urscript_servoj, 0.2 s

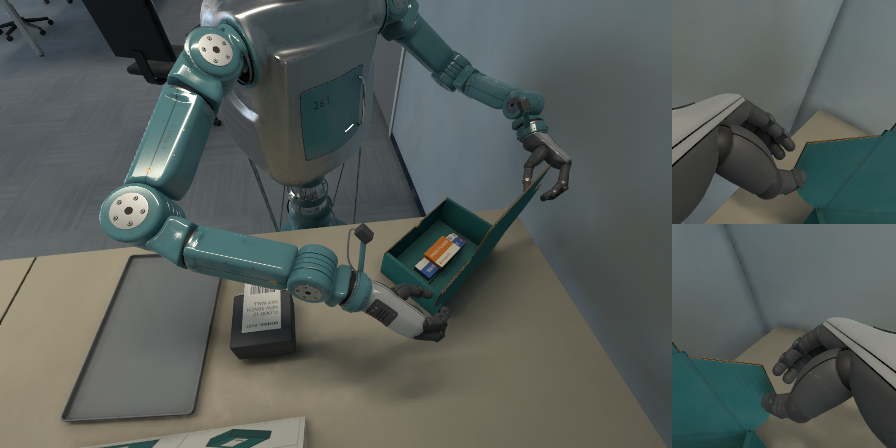R joints 54 57 -59 98 62 -20 75, 598 -204 957, 22 82 -53, 96 -26 0, 23, tips 15 28 124, 21 66 125, 4 67 125. L joints 36 43 -29 97 62 -38 57, 603 192 957, 21 -82 -53, -97 -25 0, 23, tips 15 -28 124, 21 -66 125, 4 -67 125. Torso joints 299. Base. Camera 645 -483 1464, -45 43 -78, 69 72 0
servoj([0.9373, 1.0000, -1.0346, 1.7041, 1.0790, -0.3544, 1.3065]) # right
rq_move(193) # right
set_thumb([0.015, 0.028, 0.124]) # right
set_index([0.021, 0.066, 0.125]) # right
set_middle([0.004, 0.067, 0.125]) # right
servoj([0.6346, 0.7472, -0.5056, 1.6866, 1.0805, -0.6554, 0.9970]) # left
rq_move(193) # left
set_thumb([0.015, -0.028, 0.124]) # left
set_index([0.021, -0.066, 0.125]) # left
set_middle([0.004, -0.067, 0.125]) # left
set_torso([0.299])
set_base([0.000, 0.000, 0.0000])

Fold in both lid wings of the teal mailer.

servoj([0.9061, 0.9440, -0.9871, 1.7251, 0.9501, -0.4087, 1.4013]) # right
rq_move(189) # right
set_thumb([0.015, 0.027, 0.125]) # right
set_index([0.021, 0.067, 0.126]) # right
servoj([0.6374, 0.7004, -0.5150, 1.7109, 0.9845, -0.6781, 1.0669]) # left
rq_move(190) # left
set_thumb([0.015, -0.027, 0.124]) # left
set_middle([0.004, -0.066, 0.125]) # left
set_base([0.000, 0.000, -0.0004])
